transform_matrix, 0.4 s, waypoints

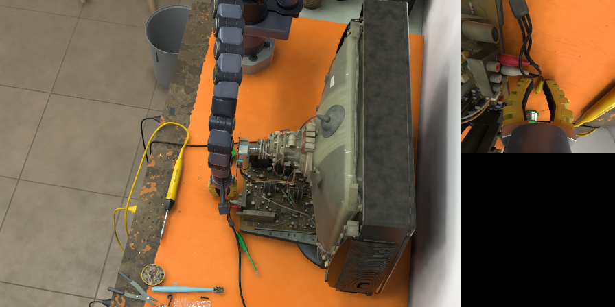R 469 20 18, -8 4 -100, 13 -99 -5, 18. Camera 1390 167 1752, -51 -7 -86, -18 98 2
matrix: 0.989 0.128 -0.078 0.469 0.132 -0.990 0.040 0.020 -0.072 -0.050 -0.996 0.018; gripper: 0.018

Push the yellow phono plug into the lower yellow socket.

matrix: 0.992 0.124 0.017 0.471 0.123 -0.991 0.052 0.022 0.023 -0.049 -0.999 0.019; gripper: 0.015
